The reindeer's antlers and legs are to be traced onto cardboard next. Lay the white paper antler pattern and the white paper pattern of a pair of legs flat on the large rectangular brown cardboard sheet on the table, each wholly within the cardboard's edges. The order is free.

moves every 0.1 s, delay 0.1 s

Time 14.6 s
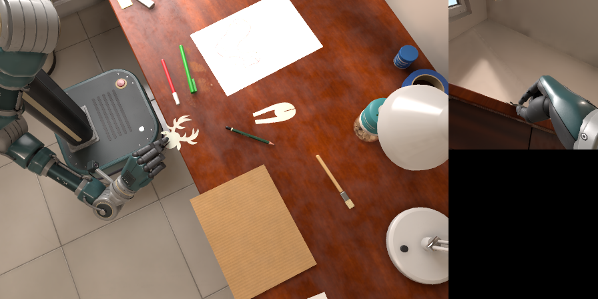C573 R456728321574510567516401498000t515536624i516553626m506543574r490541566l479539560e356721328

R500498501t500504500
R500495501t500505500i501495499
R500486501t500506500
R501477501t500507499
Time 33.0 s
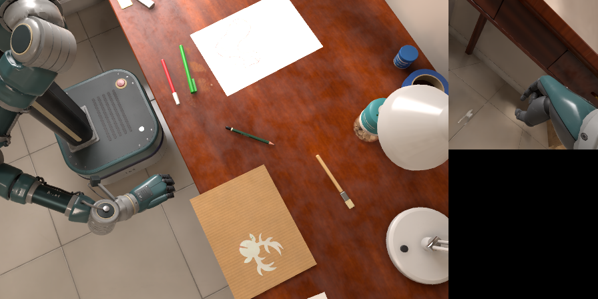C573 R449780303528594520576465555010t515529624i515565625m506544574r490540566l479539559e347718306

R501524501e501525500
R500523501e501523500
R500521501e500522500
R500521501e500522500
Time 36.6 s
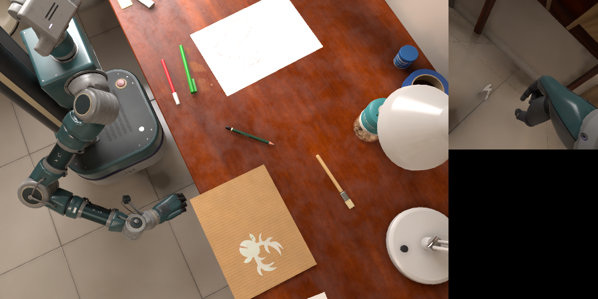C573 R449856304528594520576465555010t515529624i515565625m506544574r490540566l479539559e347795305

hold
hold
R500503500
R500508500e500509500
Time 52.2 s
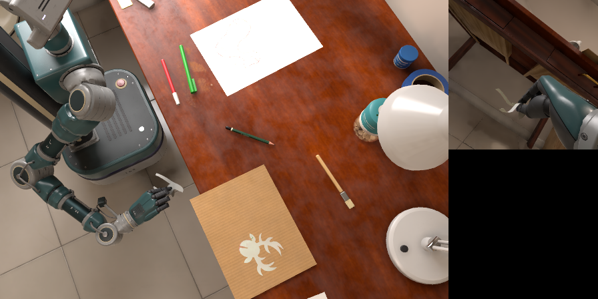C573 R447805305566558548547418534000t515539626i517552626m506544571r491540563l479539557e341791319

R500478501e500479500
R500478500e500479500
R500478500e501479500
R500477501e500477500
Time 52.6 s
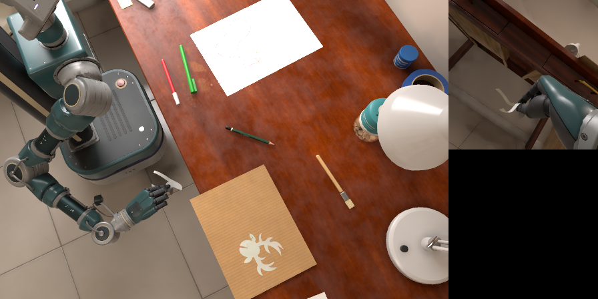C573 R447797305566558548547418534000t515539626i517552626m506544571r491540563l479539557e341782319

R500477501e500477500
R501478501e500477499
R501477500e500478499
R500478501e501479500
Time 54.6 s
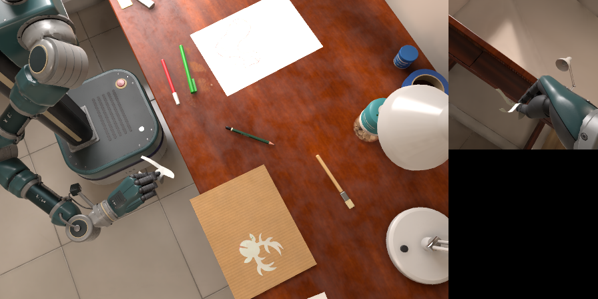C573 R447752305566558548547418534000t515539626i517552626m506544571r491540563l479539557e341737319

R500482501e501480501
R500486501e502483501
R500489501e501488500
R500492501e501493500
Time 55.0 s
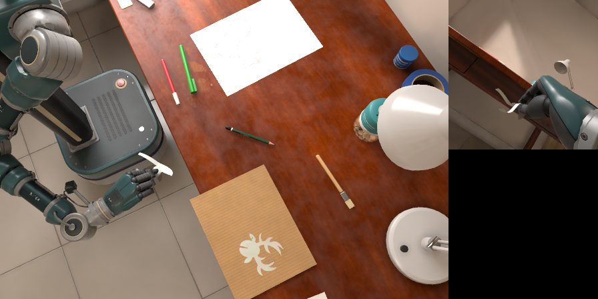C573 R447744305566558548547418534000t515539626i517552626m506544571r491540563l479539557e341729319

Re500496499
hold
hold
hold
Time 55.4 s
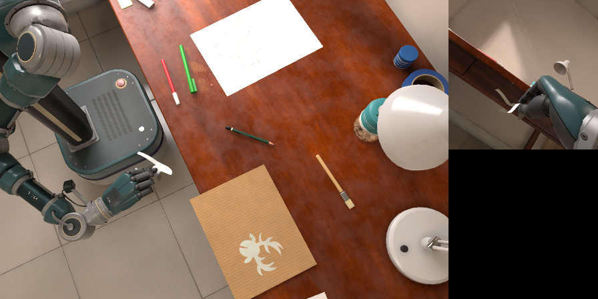C573 R447743305566558548547418534000t515539626i517552626m506544571r491540563l479539557e341727319

hold
R501498501
R501494501e501495499
R500488501e501489500
R500481501e501481500
R500475501e500476499
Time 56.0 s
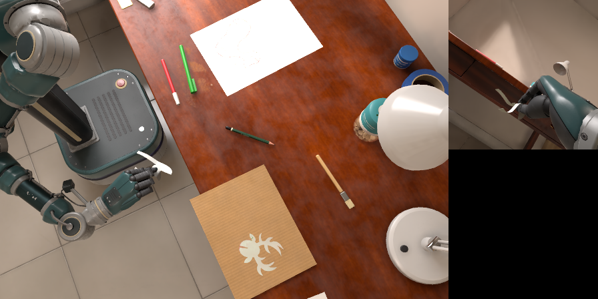C573 R447740305566558548547418534000t515539626i517552626m506544571r491540563l479539557e341725319

R501469501e499473498
R500470501e499474498
R500474501e500477499
R500479501e501479500
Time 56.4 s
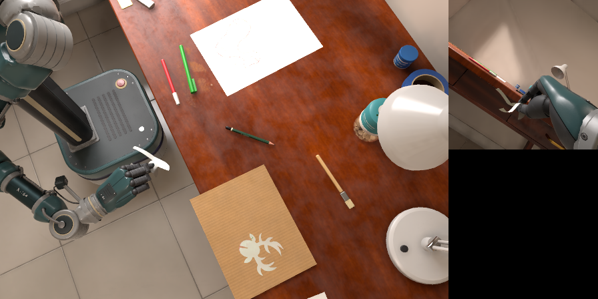C573 R447729305566558548547418534000t515539626i517552626m506544571r491540563l479539557e341715319

R501478501e501479500
R501478501e501478499
R501478501e501478499
R500477501e500477499
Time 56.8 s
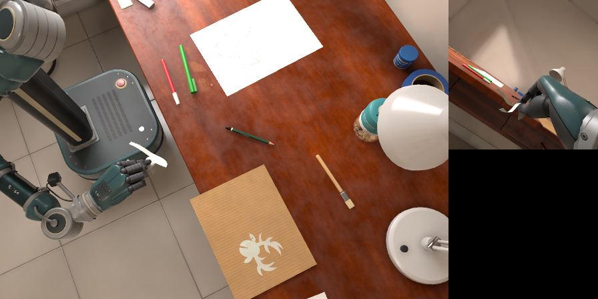C573 R447719305566558548547418534000t515539626i517552626m506544571r491540563l479539557e341704319

R500478501e501478500
R500477501e501477500
R500480501e502478500
R500485501e502482500
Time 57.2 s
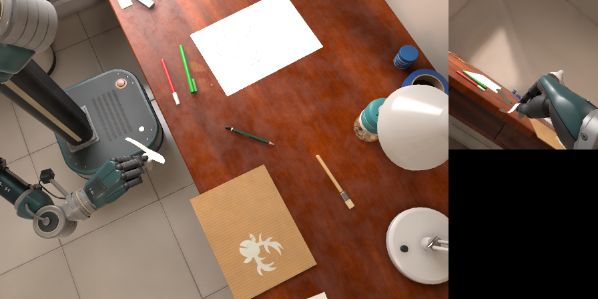C573 R447711305566558548547418534000t515539626i517552626m506544571r491540563l479539557e341697319

R501492501e501490500
R501497501
hold
hold
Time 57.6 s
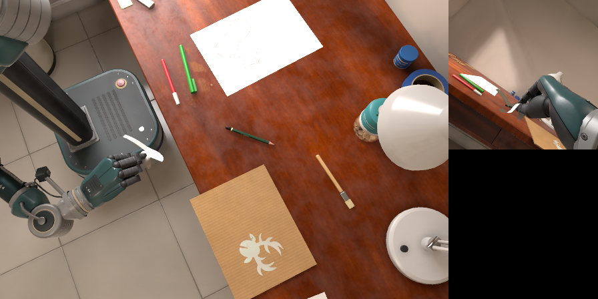C573 R447707305566558548547418534000t515539626i517552626m506544571r491540563l479539557e341692319

hold
R508501502503501500500
R518503503507503499500
R531505503512505499500
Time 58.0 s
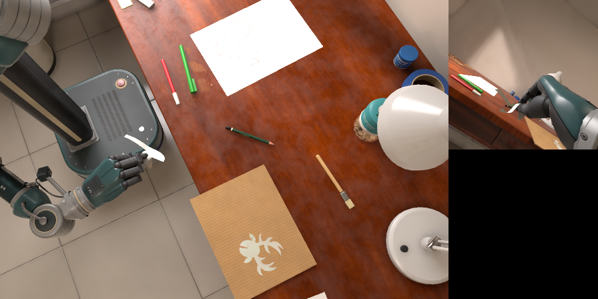C573 R448708305567556549547417531000t515539626i517552626m506544571r491540563l479539557e342692319

R539506504515506499500
R544507504516506499500
R546507505517507498500
R546508504517507498500e533529505
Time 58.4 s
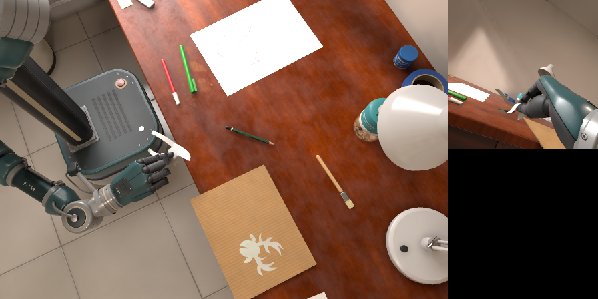C573 R464710306572545554547412510000t516539626i517552626m506544571r491540563l479539557e350701318

R544508505517507498500e533529508
R535512505514506499500e528524510
R524516505510505499500
R510518505505503500500
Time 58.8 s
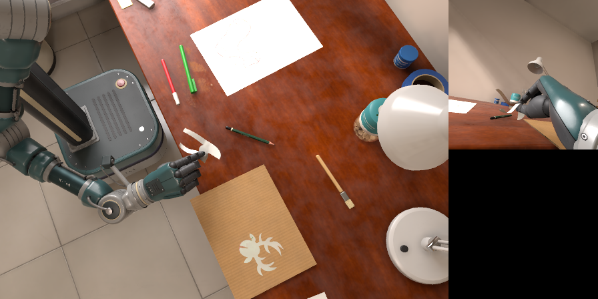C573 R481715308577530556545412485000t516539626i517552626m506544571r491540563l479539557e364713322

R500517504502501500500
R493513505501500501500
R491508505501500502500
R491505506501501503500
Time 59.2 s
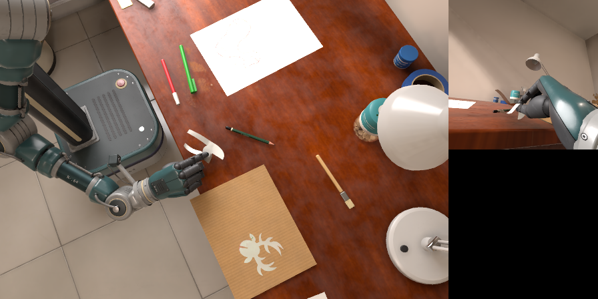C573 R480720310578529556545412483000t516539626i517552626m506544571r491540563l479539557e365715324

R491504506501501504500
R492504506503501506500
R493503505505501508500
R493503505506502511500
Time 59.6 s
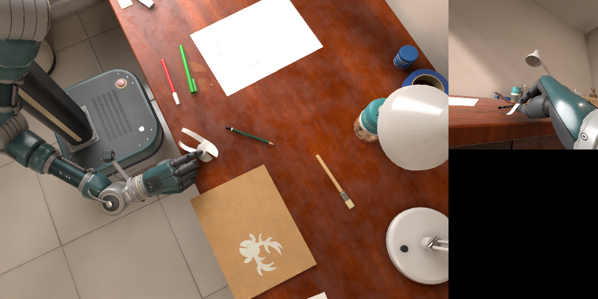C573 R477722311576533556551416479000t516539626i517552626m506544571r491540563l479539557e360713326

R493503505507503513500
R493503505508503514500
R493502505508503514500
R494501504506502512500
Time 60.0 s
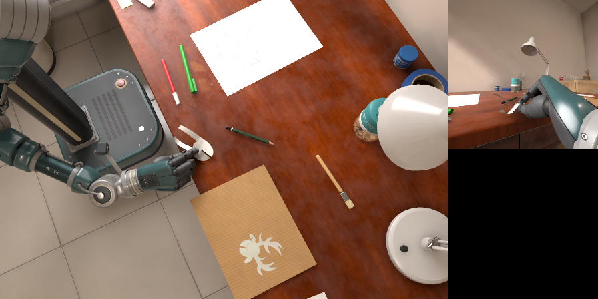C573 R474723313572540557564429469000t516539626i517552626m506544571r491540563l479539557e353707324

R496500504505502509500
R498500503
hold
hold
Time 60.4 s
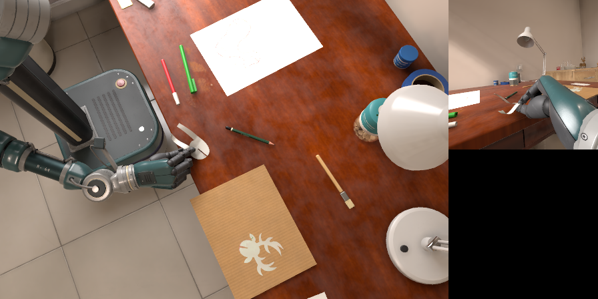C573 R472724314569544558570438464000t516539626i517552626m506544571r491540563l479539557e348701321

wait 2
R501500501500500501500
R501499501500500500500
R501494501498499498500
R502488500497499495500e504507504
R505487499495498491500
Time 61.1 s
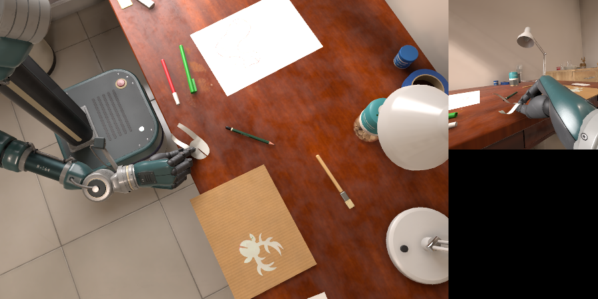C573 R472722314569544557569437465000t516539626i517552626m506544571r491540563l479539557e349701321

R507490497493498488500
R509493496492497486500
R510494495491497485500
R511495495491497484500
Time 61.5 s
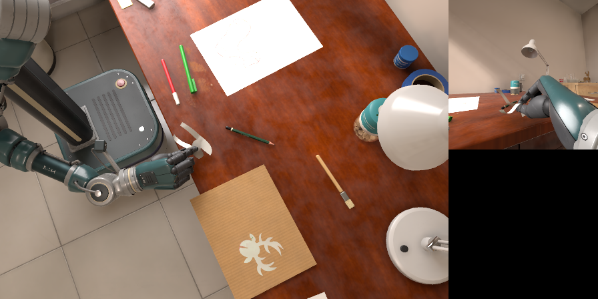C573 R475719313573538556560425472000t516539626i517552626m506544571r491540563l479539557e353707324

R510496495491497485500
R508497497493497488500
R506497498495498491500
hold
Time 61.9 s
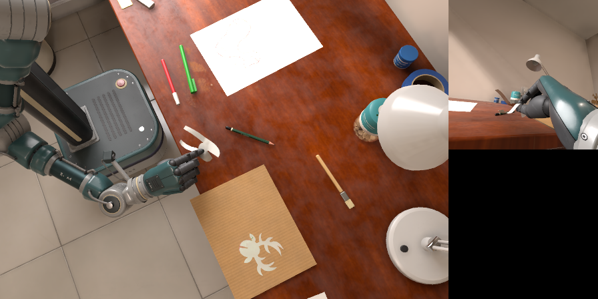C573 R479717310578529556544412484000t515539626i517552626m506544571r491540563l479539557e362714325

R501499500
hold
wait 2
Re499495494
Re494486480
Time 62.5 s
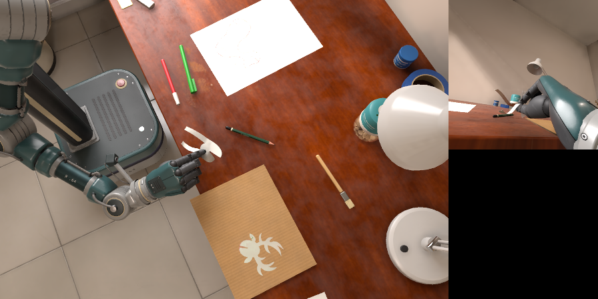C573 R480716310579527556541410486000t515539626i517552626m506544571r491540563l479539557e364715325

Re491477468
R500500501e491473463
Re495471464
Re498471465
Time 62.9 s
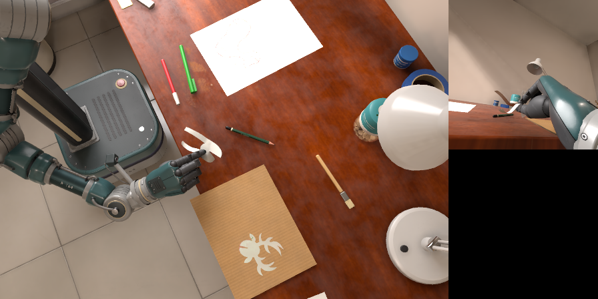C573 R479716310579527556541410486000t515539626i517552626m506544571r491540563l479539557e361707315

Re502471466
Re505470467
Re509469467
Re512469468
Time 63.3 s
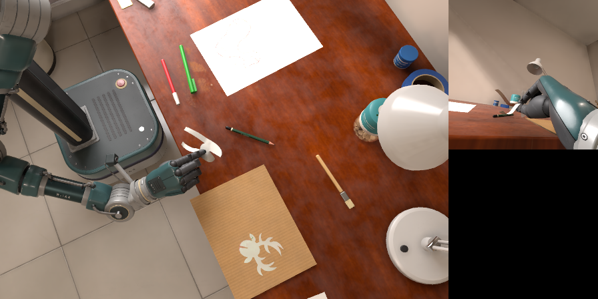C573 R479716310579527556541410486000t515539626i517552626m506544571r491540563l479539557e361695301

R501500502e516469468
Re519469470
R500499502498502499500e511480483
R498499502497505498500e497497500
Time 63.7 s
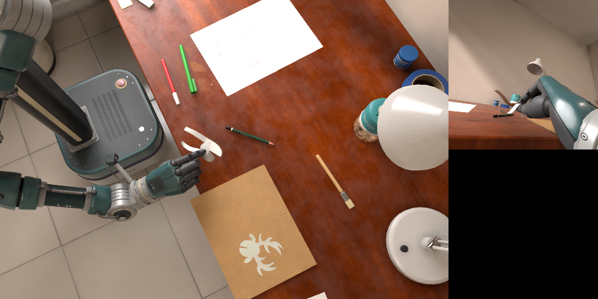C573 R480716310579527556541410486000t515539626i517552626m506544571r491540563l479539557e366682289

R495499503495509497500
R494499503493512496500
R493499504491515495500
R493499504491516495500
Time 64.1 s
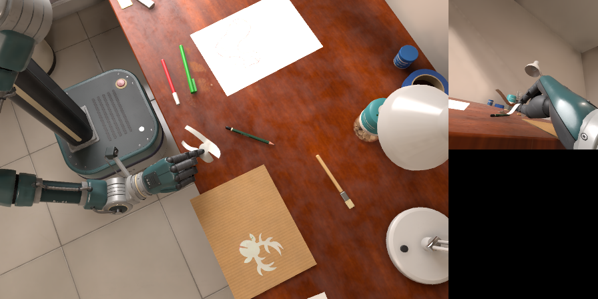C573 R478716310585527545536408488000t515539626i517552626m506544571r491540563l479539557e362683292

R493499505491517495500
R493499504491517495500
R493500504492517495500
R493500504492517495500
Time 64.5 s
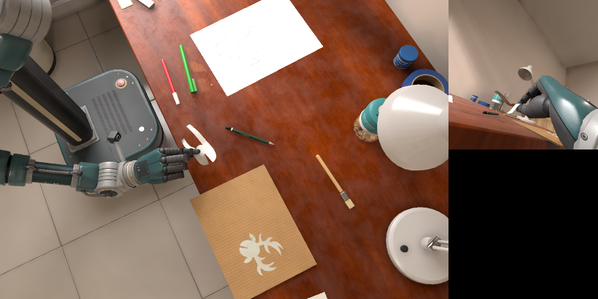C573 R476716310595525521527404492000t515539626i517552626m506544571r491540563l479539557e352692305

R494500505492517495500
R494499504491517495500
R494499504491517495500
R494500504492517495500e497514532
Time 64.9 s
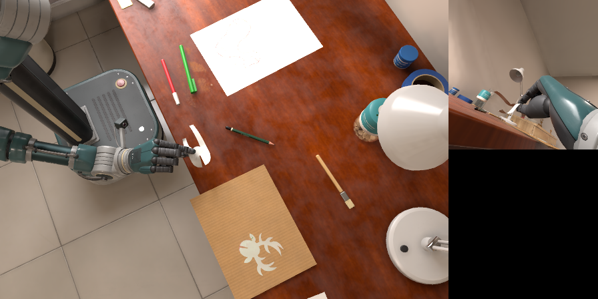C573 R473715311598519495519402498000t515539626i517552626m506544571r491540563l479539557e347701322

R495503504492515495500e501510519
R497506502492511496500e504507507
R498510497491506498500e506505497
R500511494491501499500e508502489
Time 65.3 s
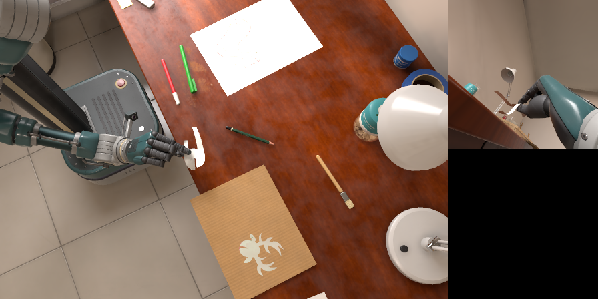C573 R471716311596511473513401506000t515539626i517552626m506544571r491540563l479539557e347705332

R501510492490499499500e509500484
R502509491490498500500
R502508492488497500500
R501506493485496499500
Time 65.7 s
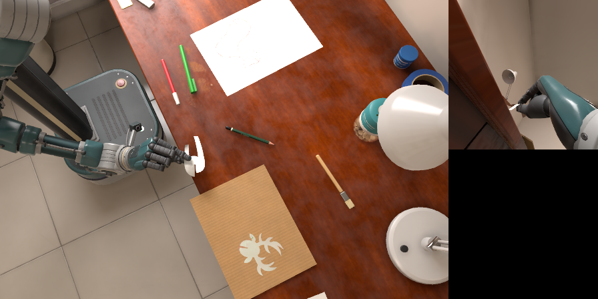C573 R471720307596506472511402519000t515539626i517552626m506544571r491540563l479539557e350705327

R501506495483496498500
R501505495481496498500
R501505495481496497500
R501505494480495497500
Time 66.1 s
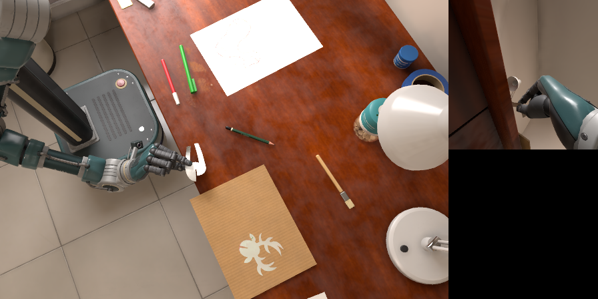C573 R471722305597498476508409541000t515539626i517552626m506544571r491540563l479539557e354705319

R502506494481495498500
R502505493481496498500
R501505494484497498500e511500490
R501504496488497499500e509501493
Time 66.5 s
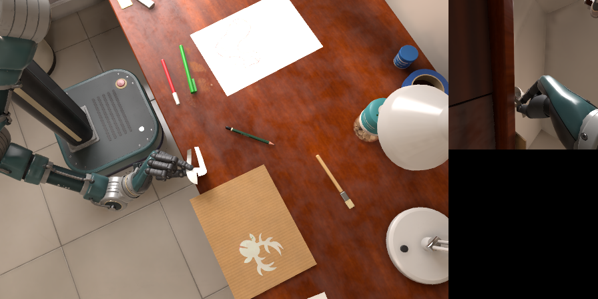C573 R472724302598489484501423563000t514539626i517551626m506544571r491540563l479539557e359703312

R501502498493498500500
hold
hold
hold
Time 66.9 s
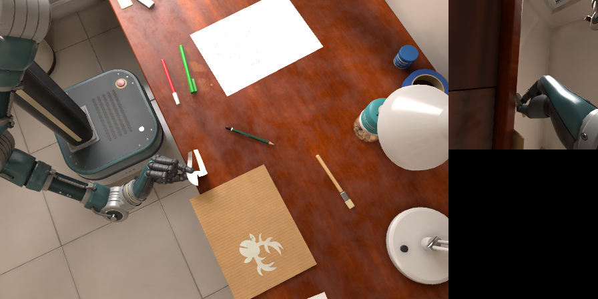C573 R472725301598486489498431572000t514539626i517551626m506544571r491540563l479539557e361703310

hold
R500496502503500500500
R500492503507500501500
R500486504511500501500
R501483504514500502500
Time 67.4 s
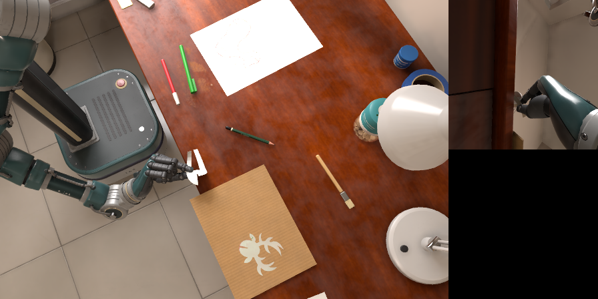C573 R472723301599488488499426568000t514539626i517551626m506544571r491540563l479539557e360703310

R502486505516499504500
R503491506517497506500
R504495506517495506500
R505496506517494506500
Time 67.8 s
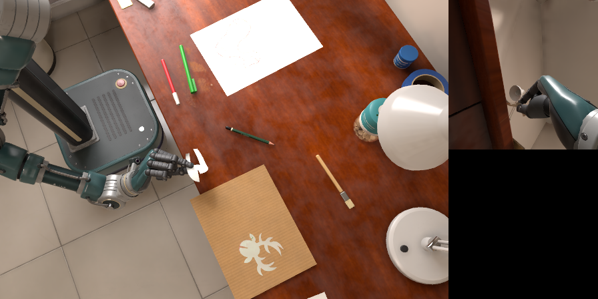C573 R473718303599497489503413550000t514539626i517551626m506544571r491540563l479539557e356701312

R505497506516494506500
R505497506516494506500
R505497506516494506500
R505498506516494507500
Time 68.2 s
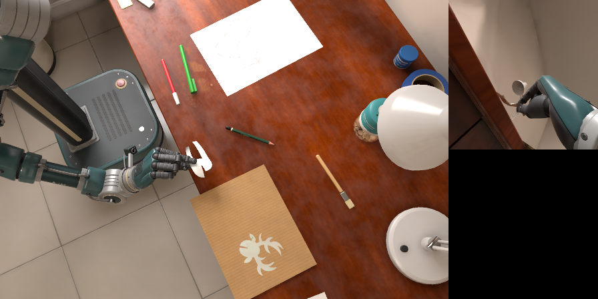C573 R475718305600507497507405529000t515539626i517551626m506544571r491540563l479539557e355699310

R505498506516494507500
R505497506516494506500
R505497505516494506500
R504498505515495506500
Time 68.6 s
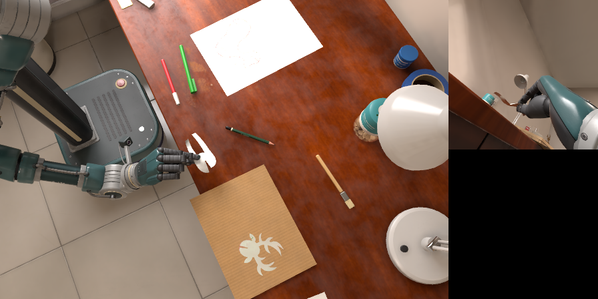C573 R476717308599515508514401508000t515539626i517551626m506544571r491540563l479539557e355697308

R504499504512496505500
R503499504508497503500
R502499502504498502500
hold
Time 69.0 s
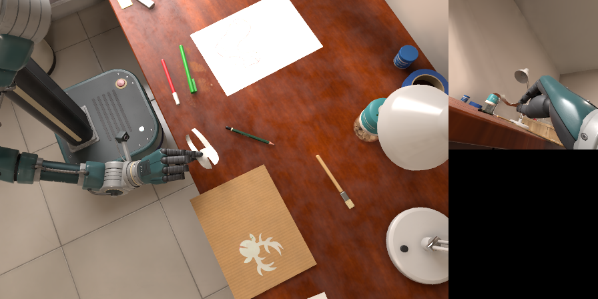C573 R478717309597519516520402494000t515539626i517551626m506544571r491540563l479539557e355695306

hold
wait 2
R502500502500498502500
R505499502499495504500
R509498502498490508500
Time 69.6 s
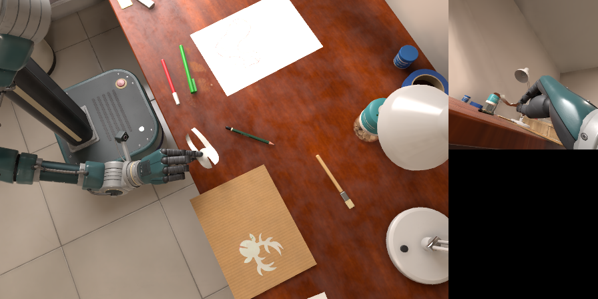C573 R478717309596520517522403493000t515539626i517551626m506544571r491540563l479539557e355694305

R512498503497487510500
R514497504496486512500
R514498504496486512500e519475472
R511500504496488511500e516482480
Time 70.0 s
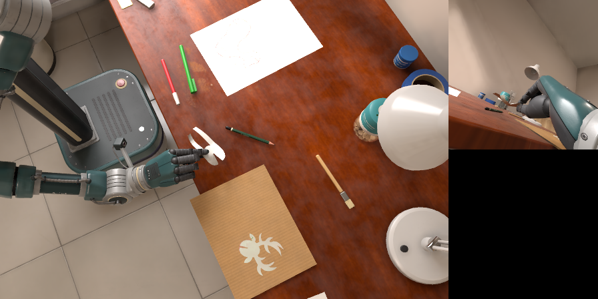C573 R482717310589533531534406501000t515539626i517551626m506544571r491540563l479539557e361685294

R508503503497491509500e512491488
R503507503497495506500e507497495
R500510502497498503500e503503500
R499508502e501504502
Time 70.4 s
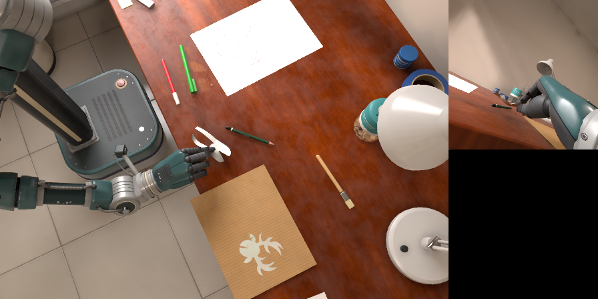C573 R485719312579546541545412511000t515539626i517552626m506544571r491540563l479539557e366680288

Re501503501
R500500501
hold
hold
Rt500506498i500497499
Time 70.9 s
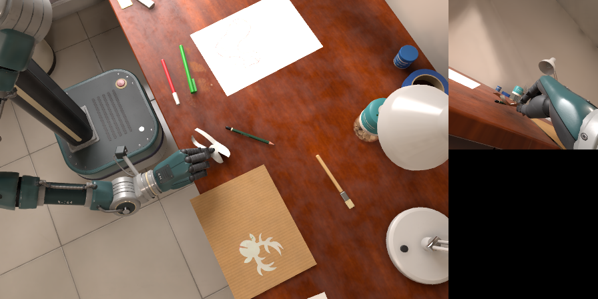C573 R484720312579546540546412512000t515539626i517552626m506544571r491540563l479539557e366681289

Rt500500499i499503500m500500501r499500501l500500501
Rt500493499i498511501m500500503r500500502l500500502
Rt500491499i498514500m500500504r500500502
Rt500491499i498515500r500500502l500500502
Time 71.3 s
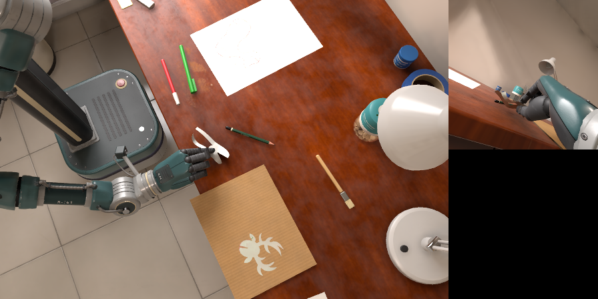C573 R484720312579546540546412512000t515535625i516555627m506543573r490540564l479539558e366681289

Rt500495499i499508498m500500501
Ri500502499
Rt501500500
hold
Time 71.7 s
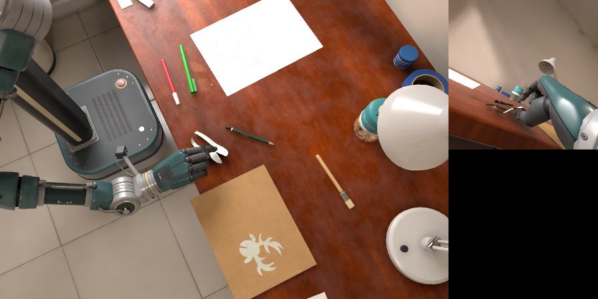C573 R484720312579546540546412512011t515529624i515565625m506544575r490540566l479539560e366681289

hold
R500500500
R498500497e499502501
R495500494e496503504
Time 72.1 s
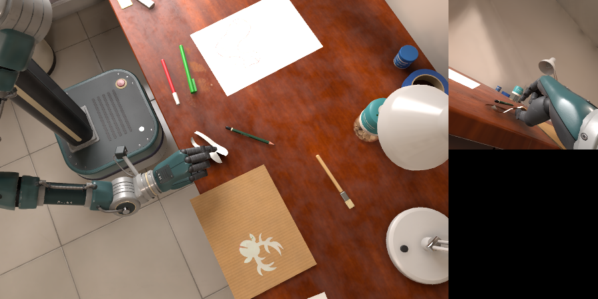C573 R484720312579546540546412512010t515529624i515564625m506544574r490540566l479539560e366681289

R492499490e493503506
R490498487e492502506
R489497484e491501506
R491496487e493501504
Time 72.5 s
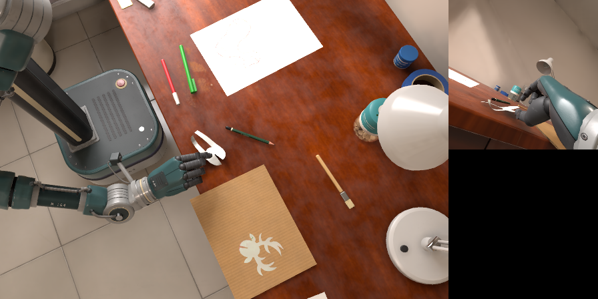C573 R481720307579547540546412512010t515529624i515564625m506544574r490540566l479539560e363682291

R495497493e497500502
Re500501500
hold
hold
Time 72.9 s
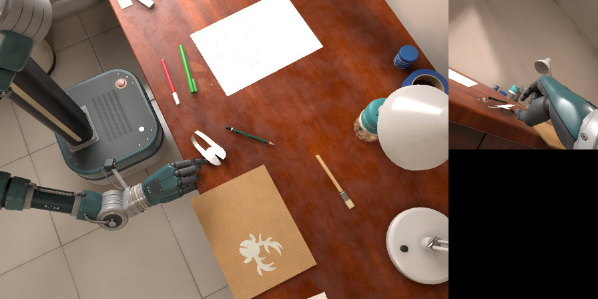C573 R479719304579547540546412512010t515529624i515564625m506544574r490540566l479539560e360682292

hold
R502497502498498501500
R503494504495496503500e504493494
R505490505492493504500e505489491
R506489507490492506500e507488490
